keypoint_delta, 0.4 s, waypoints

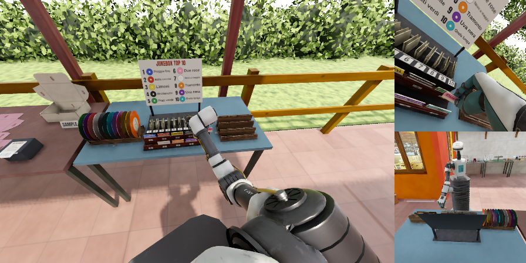R 65 555 592, 10 99 7, 6 -7 100, 0, tips 15 40 124, 24 52 126, 7 53 125, -10 43 56, -22 42 51. Base. Head -32 43. Camera 680, 1 70 71, 100 -1 0

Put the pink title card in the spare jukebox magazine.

R335502485510499497513498497t503511496i498494498m500495497r500500500l500500500 B500500500
